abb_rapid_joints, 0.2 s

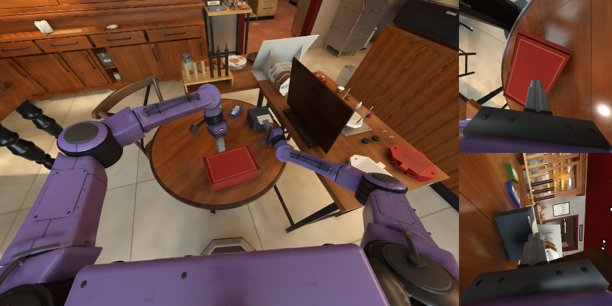R joints 55 47 94 78 -77 38 42, 711 -241 79, 97 23 -2, 2 0 100, 0. L joints 93 14 81 71 -31 -105 23, 506 3 148, -31 -14 -94, 85 41 -34, 0. Torso joints 719. Base. Head -4 55. Camera 123 -5 659, 57 -4 -82, -7 -100 0
T_ROB_R: MoveAbsJ [54.6,46.6,93.6,77.7,-76.8,38.2,42.5], vmax, fine, tool0;
T_ROB_R: g_MoveTo 0.2;
T_ROB_L: MoveAbsJ [93.5,14.4,80.7,70.6,-31.3,-105.1,22.6], vmax, fine, tool0;
T_ROB_L: g_MoveTo 0.0;
Set_torso [719.4];
Set_base [0.0,0.0,0.0];
Set_head [-4.0,55.0];

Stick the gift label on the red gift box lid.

T_ROB_R: MoveAbsJ [55.6,48.0,93.6,80.1,-71.0,35.9,38.4], vmax, fine, tool0;
T_ROB_R: g_MoveTo 0.0;
T_ROB_L: MoveAbsJ [93.5,14.3,80.7,70.6,-31.2,-105.2,22.6], vmax, fine, tool0;
Set_base [0.1,0.0,0.0];
Set_head [-4.1,54.9];
